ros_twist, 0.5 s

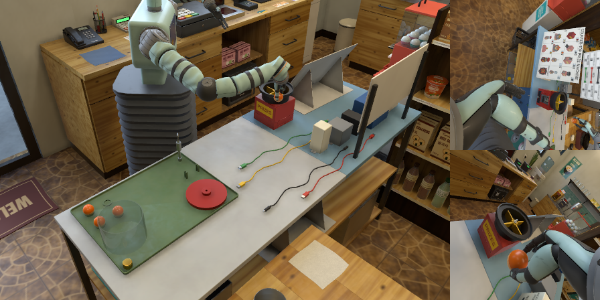R 558 -242 233, 0 1 -100, 42 91 1, 21, tips 13 16 104, 13 62 105, 5 38 53. L 300 300 374, 36 -93 -8, -39 -23 89, 81, tips 13 10 103, 18 -89 104, 3 -90 105. Base. Camera 342 -1691 1063, -1 79 -62, 100 2 1

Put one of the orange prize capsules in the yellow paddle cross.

right_twist: {linear: {x: 0.069, y: 0.228, z: 0.017}, angular: {x: -0.01, y: 0.00, z: 0.41}}
right_gripper: {position: 0.006}
right_thumb: {thumb_x: 0.000, thumb_y: 0.000, thumb_z: 0.000}
right_index: {index_x: 0.000, index_y: 0.000, index_z: 0.000}
right_middle: {middle_x: 0.000, middle_y: 0.000, middle_z: 0.000}
left_twist: {linear: {x: 0.000, y: 0.002, z: 0.000}, angular: {x: 0.00, y: 0.00, z: 0.00}}
left_gripper: {position: 0.081}
left_thumb: {thumb_x: 0.000, thumb_y: 0.000, thumb_z: 0.000}
left_index: {index_x: 0.000, index_y: 0.000, index_z: 0.000}
left_middle: {middle_x: 0.000, middle_y: 0.000, middle_z: 0.000}
cmd_vel: {linear: {x: 0.000, y: 0.000}, angular: {z: 0.000}}
